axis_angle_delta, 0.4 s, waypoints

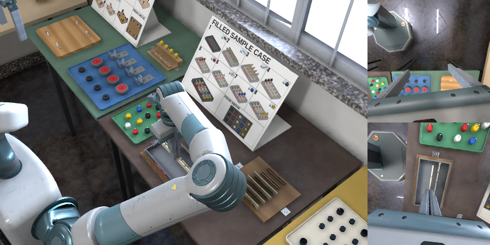R 479 -182 71, 1 -1 -100, 99 -13 1, 2. L 352 505 276, 0 0 -100, 0 100 0, 128. Base. Camera -54 -776 1093, 47 49 -74, 71 -70 -1

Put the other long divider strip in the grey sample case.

right position: -1.1 1.5 -1.3; rotation: 0.90 0.44 -0.03 0.6; gripper: 0.0
left position: 0.0 0.0 0.0; rotation: 0.25 -0.97 -0.03 0.1
base: 0.0 0.0 0.0
